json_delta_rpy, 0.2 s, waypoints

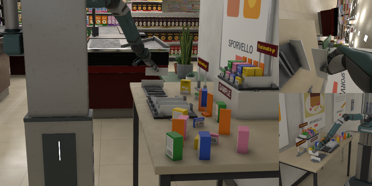R 631 -504 963, 4 -70 -71, 100 5 2, 0, tips 15 40 125, 21 55 126, 4 55 126. Base. Camera -1522 -191 1348, 97 -9 -24, -9 -100 1

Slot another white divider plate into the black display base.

{"arm": {"position": {"x": 5.5, "y": 0.4, "z": 0.7}, "rotation": {"roll": 0.0, "pitch": 0.0, "yaw": 0.5}, "thumb": {"thumb_x": 0.8, "thumb_y": 7.7, "thumb_z": -2.3}, "index": {"index_x": 0.0, "index_y": -5.0, "index_z": -2.0}, "middle": {"middle_x": 0.2, "middle_y": -2.4, "middle_z": -1.7}}, "base": {"forward": -0.1, "left": 0.0, "turn_left": 0.0}}
